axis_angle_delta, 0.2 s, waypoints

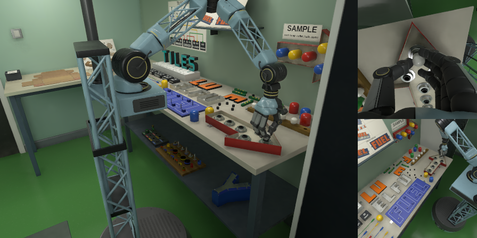R 591 -284 78, 0 0 -100, -100 8 0, 23, tips 0 -21 175, 30 10 175, 0 25 179, -30 13 176. Camera -164 -1074 630, 34 84 -42, 92 -39 -4

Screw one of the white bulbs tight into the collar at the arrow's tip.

position: -0.2 -0.8 0.1; rotation: -0.03 0.00 -1.00 16.5; gripper: 0.8; thumb: 0.0 1.4 -0.5; index: 0.0 0.2 0.0; middle: 0.0 -1.5 -0.4; ring: 0.0 -0.1 -0.1
